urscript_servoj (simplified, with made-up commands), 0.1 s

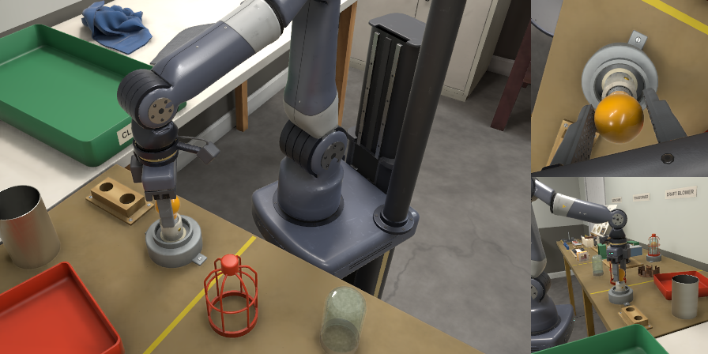R joints -4 10 97 0 74 32, 402 24 101, -1 -1 -100, 46 89 -1, 50. Torso joints 508. Camera 605 620 705, -43 -62 -66, -83 56 0
servoj([-0.0745, 0.1688, 1.6970, -0.0076, 1.2848, 0.5507])
rq_move(139)
set_torso([0.508])

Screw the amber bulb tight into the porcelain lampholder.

servoj([-0.0710, 0.1655, 1.6981, -0.0045, 1.2840, 0.0930])
